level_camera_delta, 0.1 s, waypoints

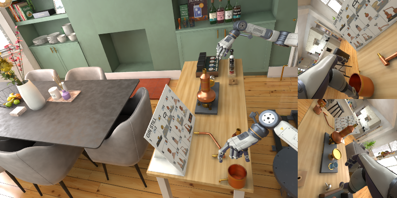R 379 683 1316, -31 94 15, -75 -15 -64, 54, tips 15 12 124, 24 81 125, 6 81 125, -10 40 66, -21 39 60. L 205 773 541, -21 94 -27, 98 21 -4, 96, tips 15 10 124, 23 -104 125, 6 -104 125, -10 -40 66, -21 -39 59. Base. Camera 899, -13 58 81, 98 21 0

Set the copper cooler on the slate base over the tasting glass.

R515503508501485500501t500500500i500500500m500501500r500500498l501500499 L507517484500477500500t500500500i500500500r500500500l500500500 B500500500
